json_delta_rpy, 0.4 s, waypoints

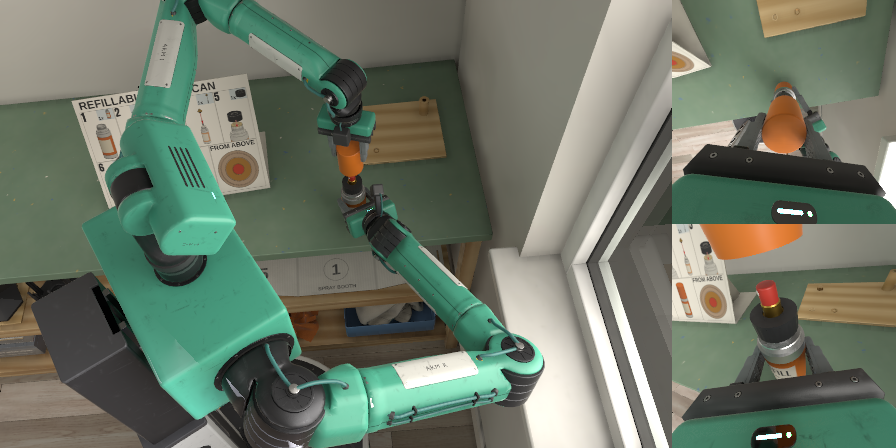R 468 192 92, 11 90 -42, 99 -13 -1, 57. L 472 200 256, 0 0 -100, 64 -77 0, 54. Base. Camera 68 -533 1327, 22 48 -85, 84 -54 -8

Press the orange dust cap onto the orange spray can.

{"right": {"position": {"x": 0.2, "y": 0.1, "z": -0.1}, "rotation": {"roll": -0.1, "pitch": 0.4, "yaw": 0.5}, "grip": 0.43}, "left": {"position": {"x": -3.8, "y": -4.7, "z": -9.7}, "rotation": {"roll": -0.2, "pitch": 0.1, "yaw": -0.1}, "grip": 0.41}, "base": {"forward": 0.2, "left": 0.2, "turn_left": -0.1}}
